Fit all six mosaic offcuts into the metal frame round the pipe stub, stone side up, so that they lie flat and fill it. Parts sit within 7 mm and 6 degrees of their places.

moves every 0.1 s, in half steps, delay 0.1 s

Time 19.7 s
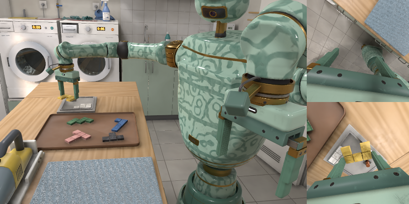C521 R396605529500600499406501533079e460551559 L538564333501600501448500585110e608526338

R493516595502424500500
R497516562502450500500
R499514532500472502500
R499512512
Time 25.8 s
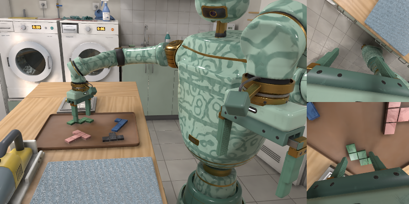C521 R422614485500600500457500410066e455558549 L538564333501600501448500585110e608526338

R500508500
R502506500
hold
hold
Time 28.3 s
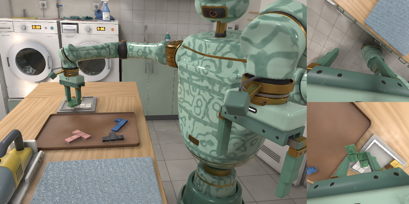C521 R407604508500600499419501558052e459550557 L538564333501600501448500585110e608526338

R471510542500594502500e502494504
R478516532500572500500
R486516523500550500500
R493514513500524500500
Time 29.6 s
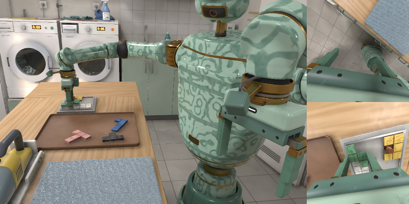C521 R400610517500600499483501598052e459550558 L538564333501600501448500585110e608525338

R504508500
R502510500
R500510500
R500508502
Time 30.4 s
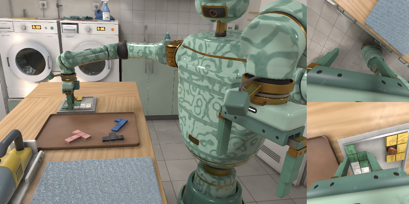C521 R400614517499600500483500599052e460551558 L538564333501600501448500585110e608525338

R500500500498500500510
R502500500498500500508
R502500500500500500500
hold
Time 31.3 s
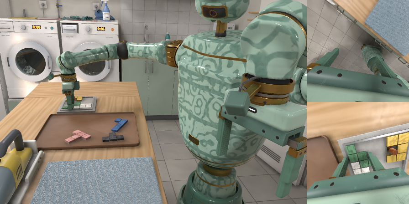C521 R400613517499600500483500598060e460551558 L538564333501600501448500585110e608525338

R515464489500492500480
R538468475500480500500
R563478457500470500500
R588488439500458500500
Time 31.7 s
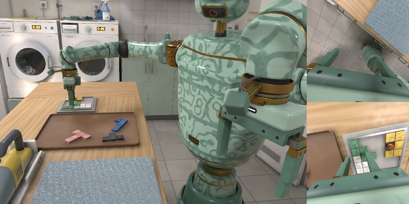C521 R404607515499600500476500597040e461549560 L538564333501600501448500585110e608525338

R605494426500448498500
R614498421500442498500
R618500419500442498500
R618502419500442498500
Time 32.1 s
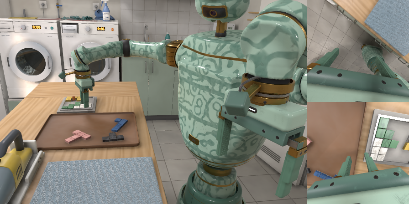C521 R424605500499600500444500583040e462549562 L538564333501600501448500585110e608525338

R618504419500442498500e473500464
R614508421500444496500
R608514423500446496500
R591518437500454498500
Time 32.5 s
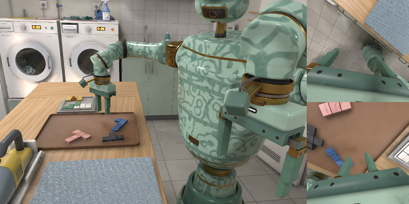C521 R448606484499600500416499554040e458549555 L538564333501600501448500585110e608526337

R571522452498466498500
R540520473498480498500
R519516488
R506510498
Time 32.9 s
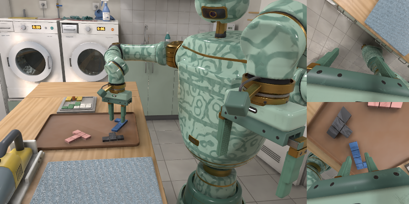C521 R462611474500600500405500531040e452552545 L538564333501600501448500585110e608526337

R502506500500498500500
hold
R502500500500500500500
hold
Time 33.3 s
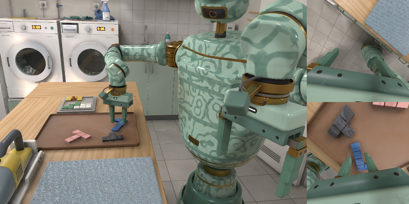C521 R463612473500600499405500530040e452553545 L538564333501600501448500585110e608526338

hold
R500500500
R500504500
R500508500
R500510500500502500500
R500510500
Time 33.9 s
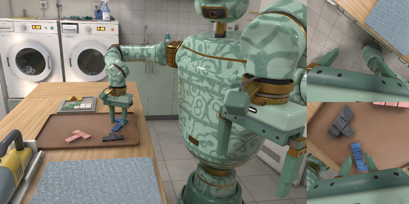C521 R463613473500600499405500530040e452554544 L538564333501600501448500585110e608526337

R502510500
R502510500
hold
R500502502
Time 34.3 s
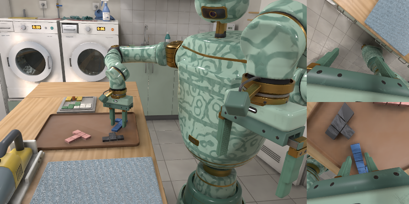C521 R463615473500600500405500531040e452555544 L538564333501600501448500585110e608526338

hold
R500500500500500500460
hold
hold
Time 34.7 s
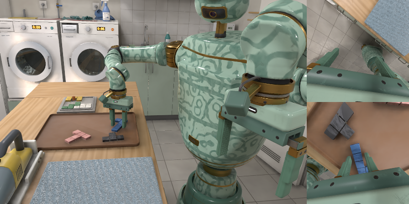C521 R463616473500600499405500531039e452555544 L538564333501600501448500585110e608526338

hold
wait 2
R500488502
R498474504
R491458515500498500500
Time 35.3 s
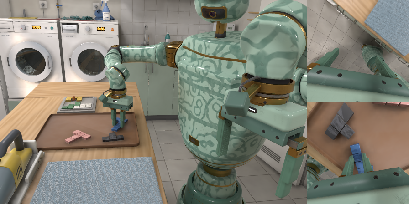C521 R463614473500600499405500531025e452555544 L538564333501600501448500585110e608526338

R478450532500494500500
R458456559500486500500
R440468585502482500500
R430482602502480500500
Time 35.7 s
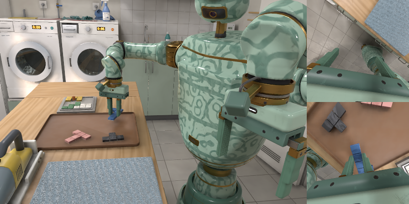C521 R456605482500600499403500524025e456550552 L538564333501600501448500585110e608526338

R422494610502478500500
R419500617500476500500
R419500617500474502500
R419500615502476502500
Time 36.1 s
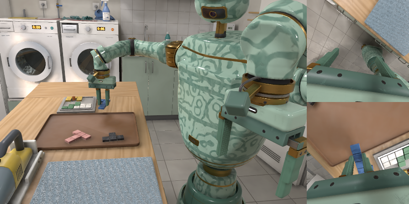C521 R440604505501600499400501508025e469548569 L538564333501600501448500585110e608526337

R419502615502476502500
R422508610502478502500
R428514604502478502500
R446516578502484502500
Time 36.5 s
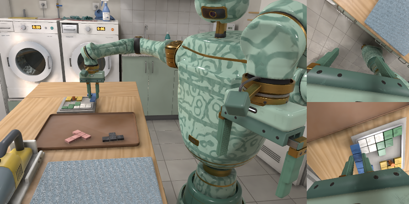C521 R424605528501600499400500491025e477547576 L538564333501600501448500585110e608526337

R464518553502490502500
R480516528502494502500
R493514511
R498508502
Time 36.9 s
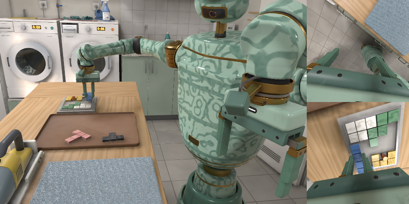C521 R417609538500600500401500484025e478547577 L538564333501600501448500585110e608526337

R500504500
hold
hold
hold
R502502500
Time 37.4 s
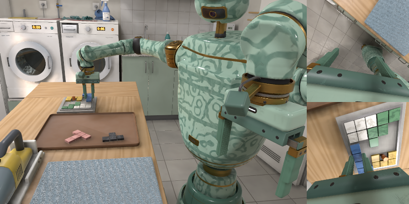C521 R417610538500600500401500484025e477547576 L538564333501600501448500585110e608526338

R502506498
R502508500
R500510500
R500510502
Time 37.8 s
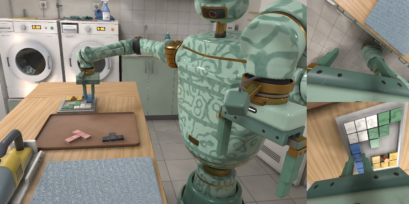C521 R417611537500600500401500484025e477547576 L538564333501600501448500585110e608526338

R502510500
R502508500
R502506500
R500502500
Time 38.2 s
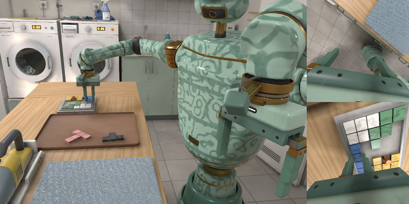C521 R417613538500600500401500484025e477547576 L538564333501600501448500585110e608526338

R500500500
R500500500500500500510
R500500500500500500509
hold
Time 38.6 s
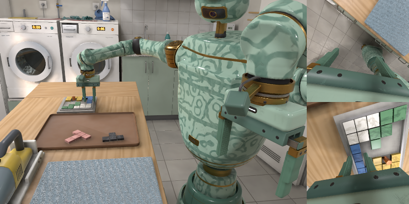C521 R417614538500600500401500484035e477547576 L538564333501600501448500585110e608526338

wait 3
R500492500
R502482500
R504472494500496500500
R507466485500492500506
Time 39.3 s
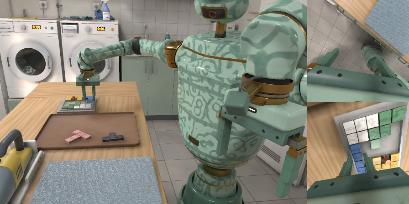C521 R417612537500600500401500484034e477547576 L538564333501600501448500585110e608526338

R517470461500480500500
R527476434500466500500
R537488409500452500500
R546496392500442500500
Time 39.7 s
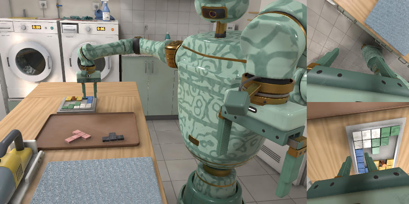C521 R420606530500600500405500470040e476547575 L538564333501600501448500585110e608526338

R549500382500438500500e455506461
R549498380498436498500e450502454
R549498382498436498500e445508442
R551500380500436498500
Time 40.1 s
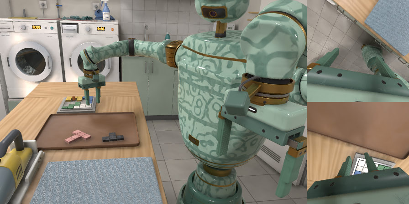C521 R430606506499600500426499432040e467548568 L538564333501600501448500585110e608526338

R549500382500438500500
R551498380498436500500
R551500382498438500500
R551502382498438500500
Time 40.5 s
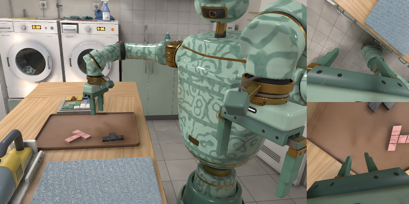C521 R440606481500600500465500406040e455551551 L538564333501600501448500585110e608526337

R549508384498438500500
R546514390500442500500
R537518411500454500500
R529520432498464500500
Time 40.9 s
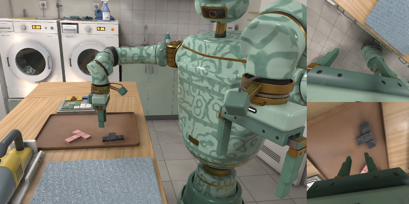C521 R451607457500600500509500400040e447555528 L538564333501600501448500585110e608526337

R515518461498480500500
R505516486498492500500
R502510498
R502506500
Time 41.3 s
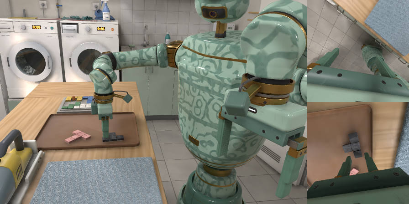C521 R455611447500600500526500403040e446559518 L538564333501600501448500585110e608526338

R500502500
hold
hold
hold
hold
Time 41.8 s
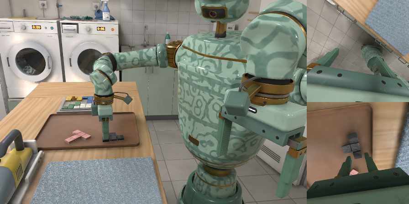C521 R455612447500600499526499403040e446560519 L538564333501600501448500585110e608526338

hold
R500504502
R500508502
R500510502
R500510500
R500510500
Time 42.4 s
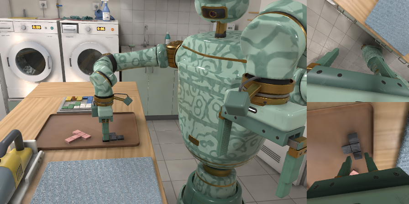C521 R455614447500600499526499403040e447561519 L538564333501600501448500585110e608526338

R502510500
hold
R502502502
R500500500
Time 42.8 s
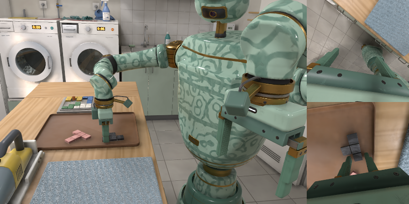C521 R455616447500600499526499403040e447562519 L538564333501600501448500585110e608526338

R500500500500500500460
hold
hold
hold
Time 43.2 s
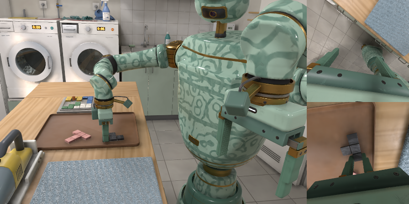C521 R455616447500600499526499403025e447562519 L538564333501600501448500585110e608526338

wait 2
R500488502
R498474504500502500500
R489458515500508500500
R478452532500516500500
R458456559500532500500
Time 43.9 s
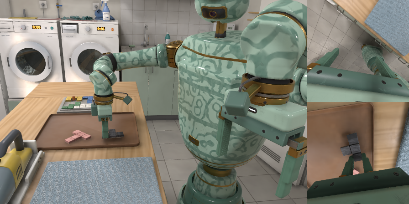C521 R454611448500600499524499403024e446559520 L538564333501600501448500585110e608526338

R440466583500546500500
R426482600500554498500
R420494609502558498500
R416498611502562500500
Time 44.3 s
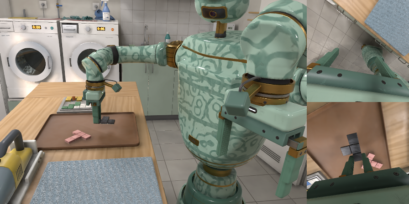C521 R442604463500600499494499400024e449553536 L538564333501600501448500585110e608526338

R417498613502562502500
R419500613502562500500
R417500613502562500500
R416500611502562500500
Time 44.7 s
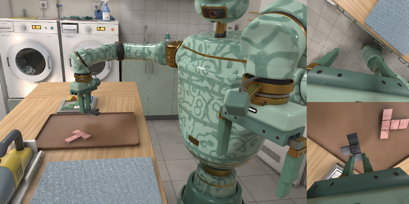C521 R425604487500600499451499413024e456551552 L538564333501600501448500585110e608526337

R417500613502562502500
R419502613500562502500
R418502611500560502500
R422506606502558502500
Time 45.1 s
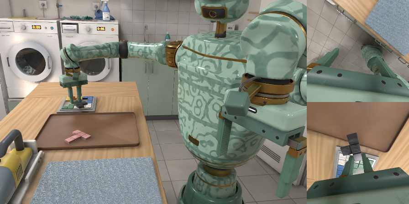C521 R407604510501600499418500443024e460550559 L538564333501600501448500585110e608526337

R427512596502554502500
R445516572502542502500
R464516547502528502500e489498485
R480514526502514502500
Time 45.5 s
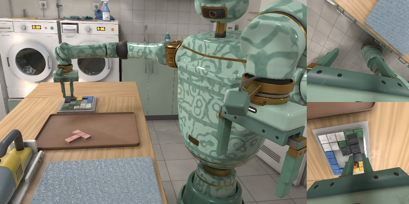C521 R393607530501600499403500477024e459551558 L538564333501600501448500585110e608526337

R492512507
R500510500
R500504498
hold
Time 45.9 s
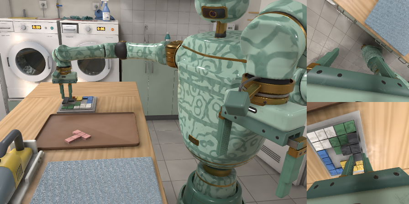C521 R390610533500600500401500484024e458551557 L538564333501600501448500585110e608526338

hold
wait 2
R502500500
R502504500
R504506500
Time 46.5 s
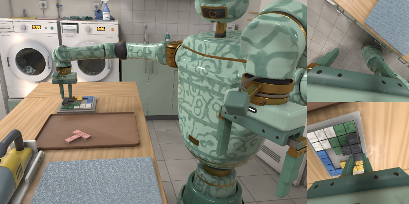C521 R390610533500600500401500483024e458551556 L538564333501600501448500585110e608526338

R502508500
R502510500
R500510500
R502510500
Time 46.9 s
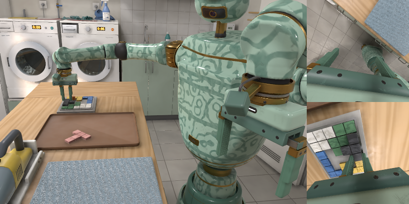C521 R390612533500600500401500483024e458552556 L538564333501600501448500585110e608526338

R502506500
R500504500
R500502502
R500502500500500500510
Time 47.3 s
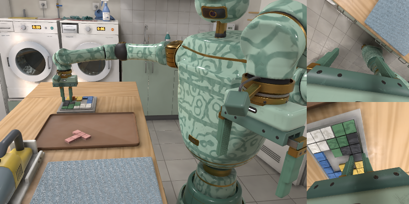C521 R390614533500600500401500483025e458552556 L538564333501600501448500585110e608526338

R500500500500500500509
hold
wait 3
R502492502
R502482500
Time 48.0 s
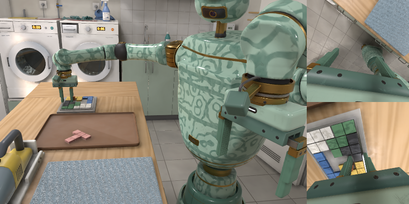C521 R390614533500600500401500483034e458552556 L538564333501600501448500585110e608526338

R504472494
R507466483500504500506
R519470456500512500500
R530476427500520500500
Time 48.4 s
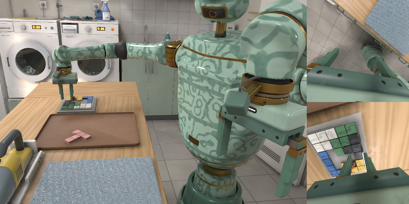C521 R391609532500600500401500484040e459551557 L538564333501600501448500585110e608526338

R544488400500526500500
R551494382500530500500
R554498371498534498500
R556500367498536498500
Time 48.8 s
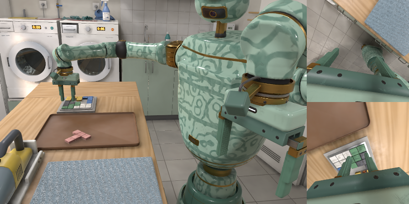C521 R399606512499600500400499502040e457550555 L538564333501600501448500585110e608526338

R556500367500534498500e472492446
R556500369500534500500e469488436
R556500369498534500500
R558504369498534498500
